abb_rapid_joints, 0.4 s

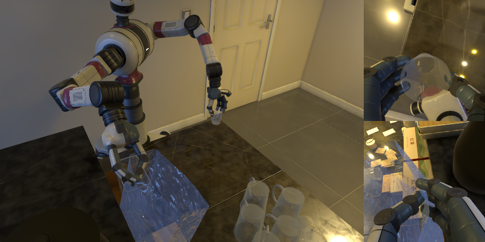R joints 127 88 79 66 60 67 -65, 467 -864 386, 51 -58 -64, -75 -66 0, 0, tips 0 -8 146, 23 -3 145, 0 7 149, -23 -1 145. L joints 107 -4 52 71 114 52 -55, 582 -66 99, 16 -9 -98, -51 -86 0, 57, tips 0 40 145, 23 -29 146, 0 -35 147, -23 -28 146. Torso joints 264. Camera 696 -1258 873, -21 79 -58, 97 25 0
T_ROB_R: MoveAbsJ [126.8,88.1,79.3,66.2,60.1,66.9,-65.0], vmax, fine, tool0;
T_ROB_R: g_MoveTo 0.0;
T_ROB_R: Set_thumb [0.0,-7.7,145.8];
T_ROB_R: Set_index [23.0,-3.2,144.9];
T_ROB_R: Set_middle [0.0,7.0,149.3];
T_ROB_R: Set_ring [-23.0,-0.5,144.9];
T_ROB_L: MoveAbsJ [107.2,-4.3,51.6,71.5,114.4,51.7,-55.1], vmax, fine, tool0;
T_ROB_L: g_MoveTo 56.9;
T_ROB_L: Set_thumb [0.0,39.8,144.6];
T_ROB_L: Set_index [23.0,-28.8,146.4];
T_ROB_L: Set_middle [0.0,-34.8,146.8];
T_ROB_L: Set_ring [-23.0,-28.4,146.2];
Set_torso [263.8];

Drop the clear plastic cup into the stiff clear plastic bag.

T_ROB_R: MoveAbsJ [130.6,88.5,81.2,77.4,58.8,73.9,-64.7], vmax, fine, tool0;
T_ROB_R: Set_thumb [0.0,4.3,140.2];
T_ROB_R: Set_index [23.0,-3.7,144.7];
T_ROB_R: Set_middle [0.0,-5.6,144.1];
T_ROB_R: Set_ring [-23.0,-1.3,144.6];
T_ROB_L: MoveAbsJ [111.6,-2.0,53.8,75.2,115.6,54.3,-54.6], vmax, fine, tool0;
T_ROB_L: g_MoveTo 42.1;
T_ROB_L: Set_thumb [0.0,29.9,143.6];
T_ROB_L: Set_index [23.0,-25.5,146.0];
T_ROB_L: Set_middle [0.0,-24.1,144.9];
T_ROB_L: Set_ring [-23.0,-26.7,146.0];
